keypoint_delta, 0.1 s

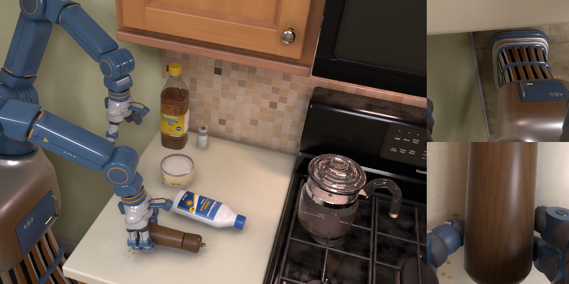R -114 900 781, 25 97 -5, -20 0 -98, 46, tips 0 -35 116, 15 34 117, -15 34 117. L -221 805 1081, 0 100 0, -32 0 -95, 115, tips 0 72 116, 15 -71 117, -15 -71 117. Camera 931, 3 61 79, 100 -6 0

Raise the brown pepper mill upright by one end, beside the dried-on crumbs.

R488500500496501486501501514t500510497i500491498m500491498 L500500500500500500500500500
